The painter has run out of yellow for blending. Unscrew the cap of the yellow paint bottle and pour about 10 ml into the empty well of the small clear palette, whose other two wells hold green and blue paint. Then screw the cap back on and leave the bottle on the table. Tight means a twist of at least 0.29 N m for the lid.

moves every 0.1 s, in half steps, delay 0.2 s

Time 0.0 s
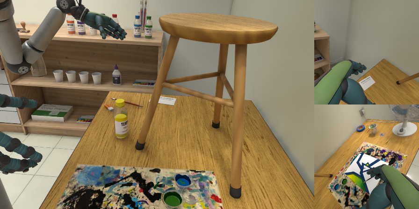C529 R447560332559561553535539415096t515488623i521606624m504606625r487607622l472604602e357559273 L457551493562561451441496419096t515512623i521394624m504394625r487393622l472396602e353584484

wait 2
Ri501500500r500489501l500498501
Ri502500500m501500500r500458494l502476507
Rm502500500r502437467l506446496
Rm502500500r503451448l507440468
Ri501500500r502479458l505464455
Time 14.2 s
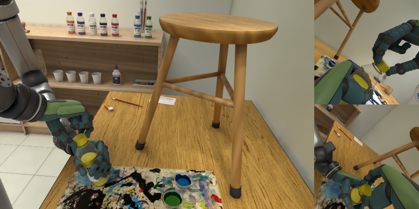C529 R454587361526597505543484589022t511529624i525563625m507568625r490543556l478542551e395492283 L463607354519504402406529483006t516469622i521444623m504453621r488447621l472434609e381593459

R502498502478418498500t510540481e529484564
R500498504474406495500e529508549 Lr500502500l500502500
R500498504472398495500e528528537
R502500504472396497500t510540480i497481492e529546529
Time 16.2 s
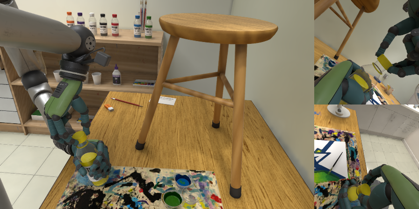C529 R455584361525597505439520423022t519528624i525565625m508566625r490543556l478542551e414506315 L463606354519504402406529483005t516469622i521444623m504453621r488448621l472434609e381593459

R494474499
R492470499 L502500500
R492472499 L510500501504496500500t500477493i499509497l501501500
R494480497t502540481m497480490 L522500502506494499500
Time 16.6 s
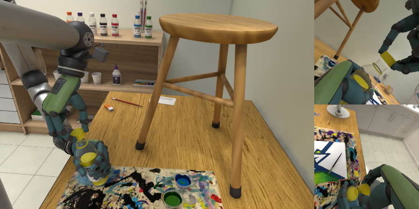C529 R454581361525597505439520424022t519528624i525565625m508566625r490543556l478542551e414504314 L463606354519504402406529483006t516470622i521444623m504453621r488449620l473435608e381593459

R498488500 L542500505510488497500
R500496500 L562500507517482496500
L576502508523478494500
L587502512525474495500
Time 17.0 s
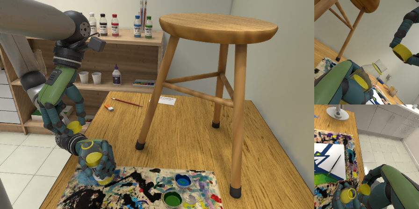C529 R453577361525597505439520424022t519528624i524565625m507566625r490543556l478542551e413501312 L468607355524508403407531480006t515470622i520444623m504453621r488449620l472435608e380594455

L591504512525474495500
Rt501540481 L591504510525474495500
L593502510527472493500e527490420
L590504508527472493500t503471489i500515495m500503500r500501500l500500501e538484428
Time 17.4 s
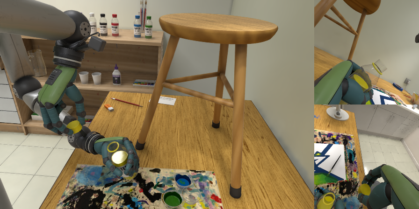C529 R453577360525597505439520424022t519528624i524565625m506565625r490543556l478542551e413501312 L487608357540522411413539470006t515469622i520444623m504453621r488449620l472435608e381594442

L592504508525474495500e548478433
L592504508525474495500e557474440
Rt501540481i496479492 L592502508525474493500e568468449
L590506508527474493500e581460461
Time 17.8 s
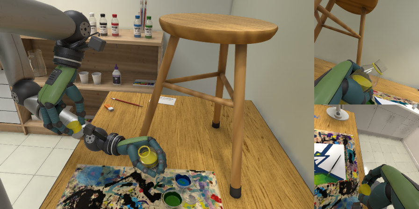C529 R453577361525597505439520424022t518528624i524565625m506566625r490543556l478542551e413501312 L508610360558535426422549462004t515469622i521445623m504455622r487448621l472433609e390591427

L582512507529478495500e587456475
L571518510529482495500e588450484
L557522512529488495500e580450489
L539524510527494495500e565454491
